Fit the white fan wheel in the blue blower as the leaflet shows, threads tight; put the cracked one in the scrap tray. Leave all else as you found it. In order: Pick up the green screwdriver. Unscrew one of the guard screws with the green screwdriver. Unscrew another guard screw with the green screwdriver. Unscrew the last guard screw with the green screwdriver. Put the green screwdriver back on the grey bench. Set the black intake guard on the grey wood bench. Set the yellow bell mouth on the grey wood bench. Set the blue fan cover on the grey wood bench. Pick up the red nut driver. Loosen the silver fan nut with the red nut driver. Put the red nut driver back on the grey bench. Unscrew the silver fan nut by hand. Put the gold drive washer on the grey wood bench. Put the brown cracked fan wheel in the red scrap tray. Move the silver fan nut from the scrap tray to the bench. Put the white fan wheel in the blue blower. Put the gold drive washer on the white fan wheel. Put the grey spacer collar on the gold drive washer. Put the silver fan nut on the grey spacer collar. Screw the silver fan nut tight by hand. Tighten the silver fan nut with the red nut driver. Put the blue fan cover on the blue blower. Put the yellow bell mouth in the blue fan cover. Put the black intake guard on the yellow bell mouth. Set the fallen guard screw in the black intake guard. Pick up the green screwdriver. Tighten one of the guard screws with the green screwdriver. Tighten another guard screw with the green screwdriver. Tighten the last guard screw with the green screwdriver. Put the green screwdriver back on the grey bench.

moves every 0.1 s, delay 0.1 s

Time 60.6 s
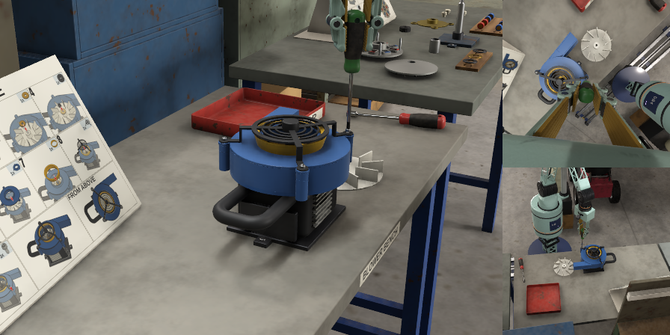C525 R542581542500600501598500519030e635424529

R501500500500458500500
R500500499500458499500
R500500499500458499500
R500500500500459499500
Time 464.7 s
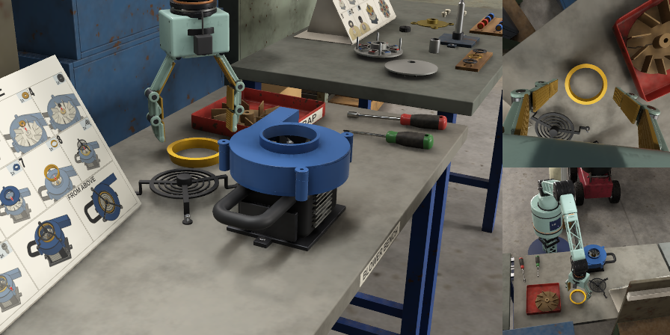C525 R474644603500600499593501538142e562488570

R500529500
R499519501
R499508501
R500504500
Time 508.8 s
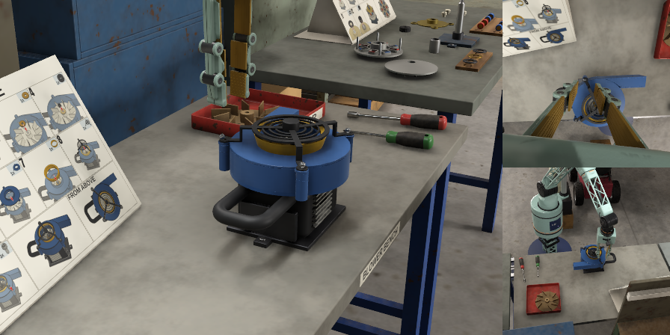C525 R491600534500600500568500574044e589449528

R496503498500534500500
R496503498500534500500
R496503498500534500500
R496504499500535500500
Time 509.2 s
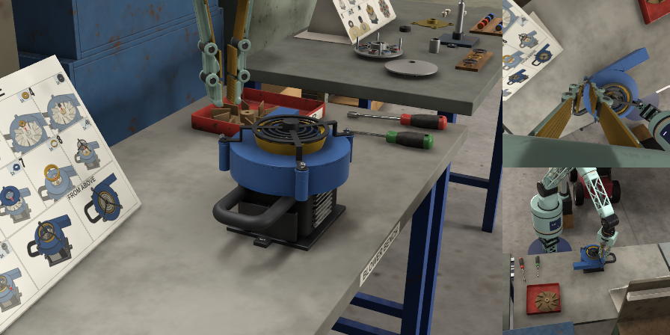C525 R490601533500600500594500534018e587450528

R496504499500535500500
R496503498500534501500
R496503498500534501500
R497503498500534500500
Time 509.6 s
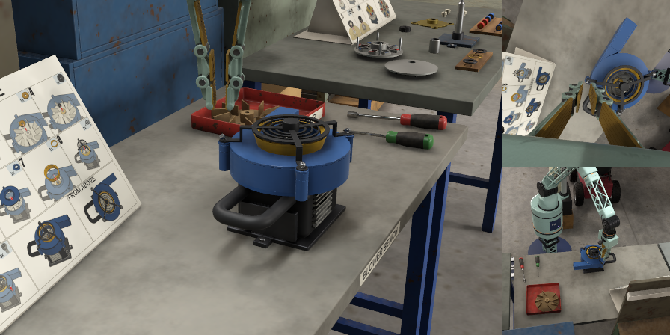C525 R488603533500600500599500484018e585452528

R496503499500535500500
R496504498500535500500
R496508498500533501500
R496514498500529501500
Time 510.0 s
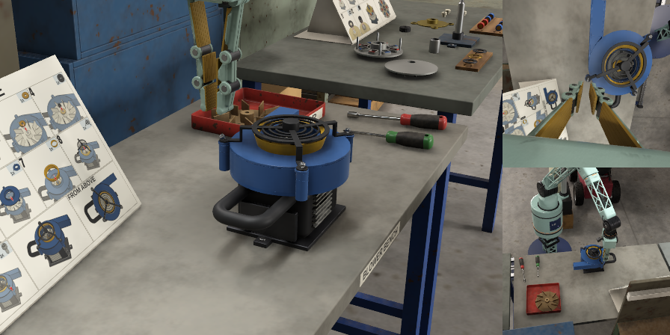C525 R486604532500600500578500438018e584453527

R498520499500518500500
R500523500
R500516500
hold
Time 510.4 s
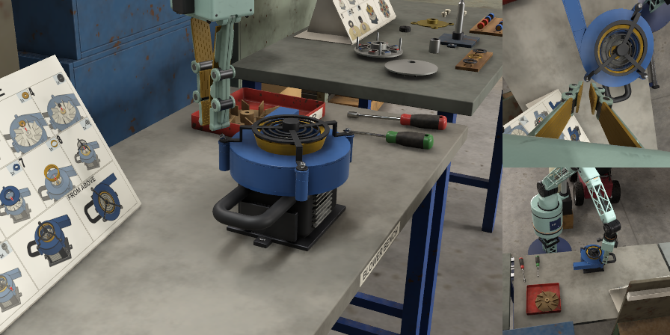C525 R485612532501600500558500418018e580457527

R500499500500500501500
hold
hold
hold
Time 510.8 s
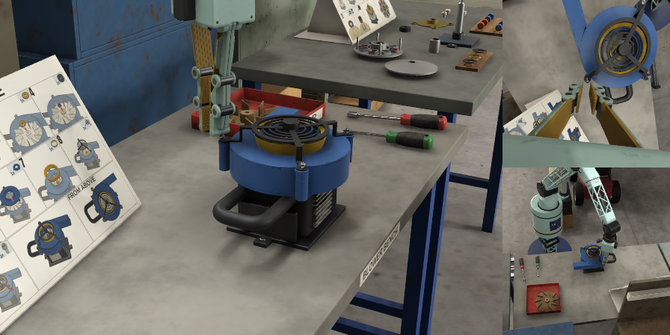C525 R485613532500600500558500419018e579457527

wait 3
R501501499500495500500
R503503498500487500500
R503504498500484500500
R502505499500490500500
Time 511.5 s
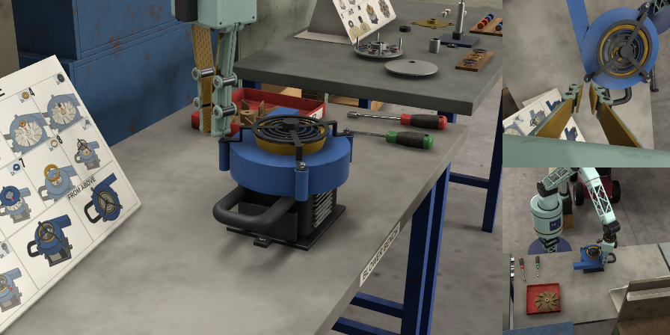C525 R486613531500600500565500424018e580457527

R500505500
R500506500
R500504500
hold
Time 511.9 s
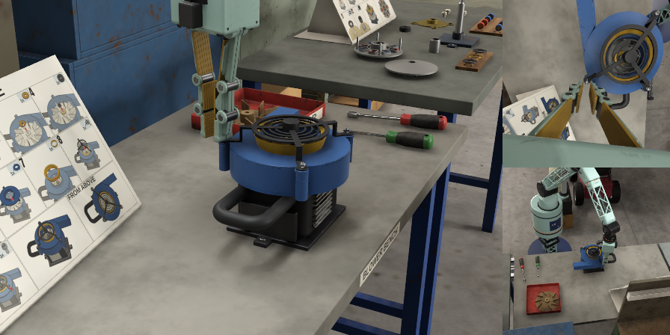C525 R486615531500600500571500430018e579458527

R500500500
hold
R500500500500500500482
hold
hold
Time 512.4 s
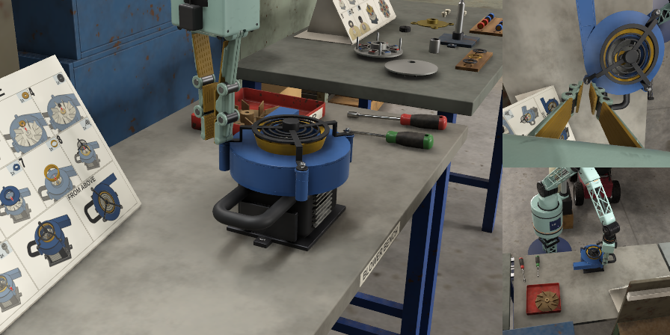C525 R486616531500600500571500430017e579458527

hold
hold
R499499499
R498497498
R498495498
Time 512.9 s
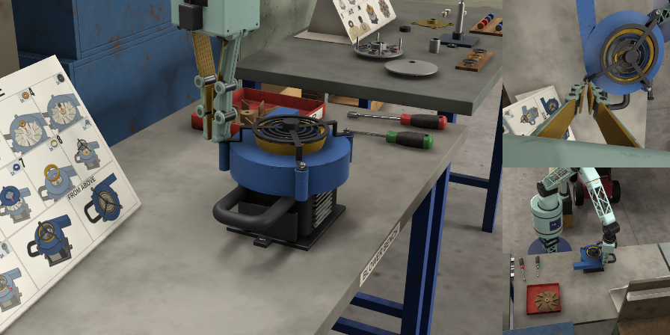C525 R486616531500600500571500430007e579458527

R498493498
R499494499
R500496499
hold
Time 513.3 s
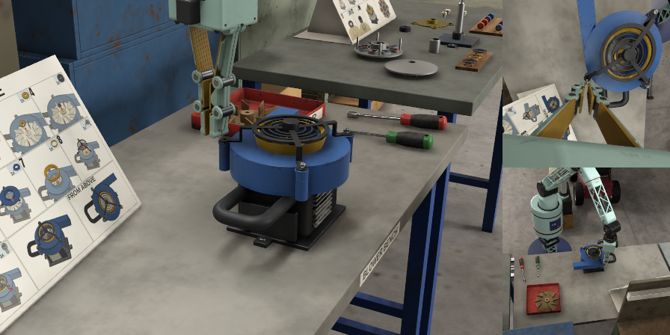C525 R485613530500600500571500430007e579457527

hold
hold
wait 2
R501499500498497502500
R502498500495493504500
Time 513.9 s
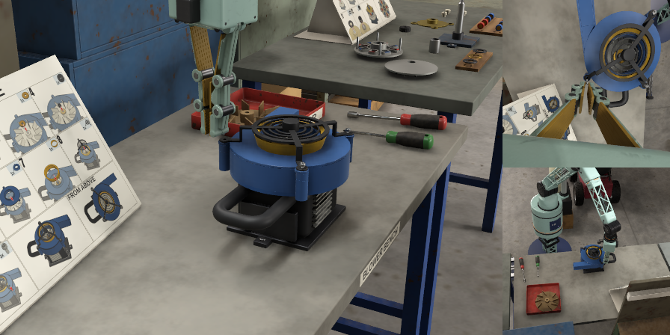C525 R486613530500600500571500430007e579457526

R504496502492489506500
R504496503489486508500
R505496503487484508500
R505497504485483508500
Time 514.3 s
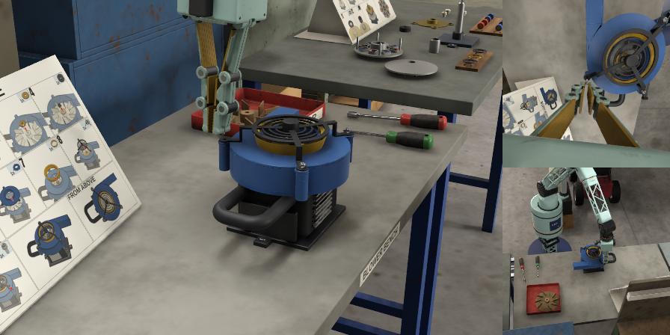C525 R487612530493599491581500441007e584453531

R504497504485483507500
R503498505484482506500
R503499505483482505500
R502501506481480504500
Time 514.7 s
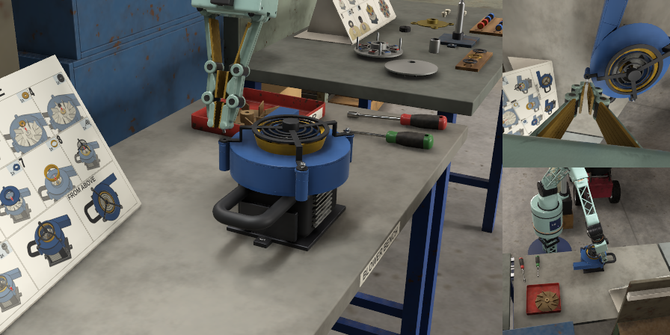C525 R489611532488595470593500462007e586453541

R502501507479478504500
R501503507478478503500
R500503506479480501500
R499503505483484500500
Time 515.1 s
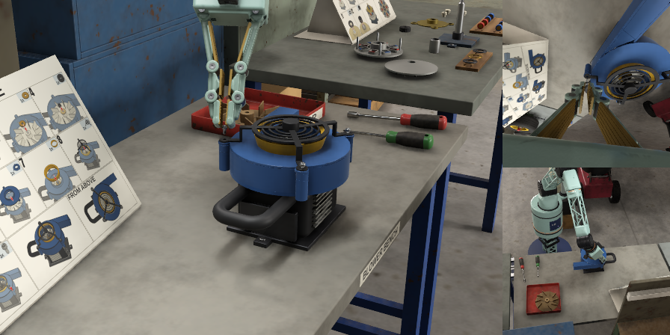C525 R490611534495583445600500491007e579462555

R500503503488488499500
R501502501492493499500
R500502501
hold
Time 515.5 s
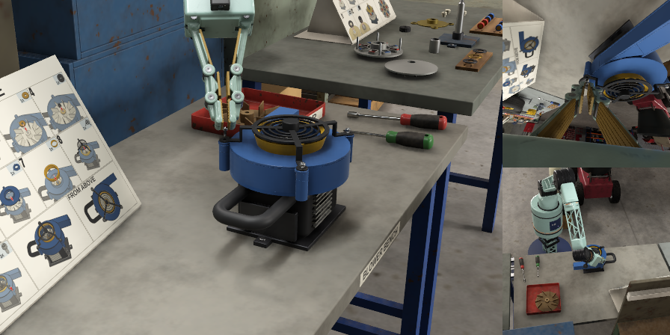C525 R490612536506573432600500509007e570475564

hold
hold
hold
hold
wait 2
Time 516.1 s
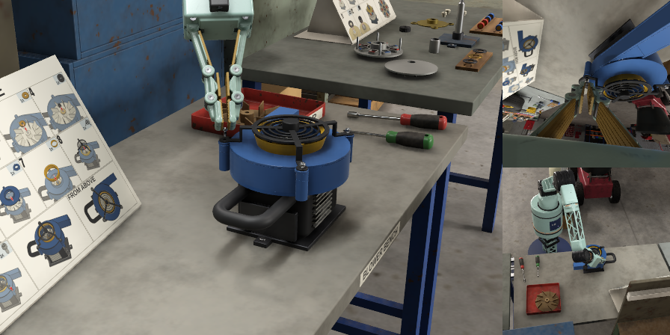C525 R490613536507572431600500509007e569476564

hold
R500501500
R500503500
R500504500
R500505500
R500504500
